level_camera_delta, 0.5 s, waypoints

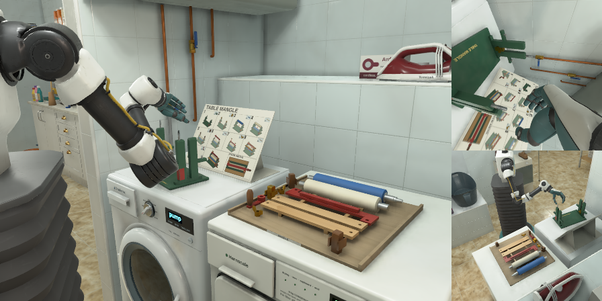R -163 196 1207, 74 58 36, -41 -4 91, 46, tips 15 16 124, 21 77 125, 4 78 125, -13 77 121, -28 80 109. Base. Camera 1306, -1 26 97, 100 2 0

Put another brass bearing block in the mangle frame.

R500499497500500500499t500499500i500500500r500500500l500499500 B409478420
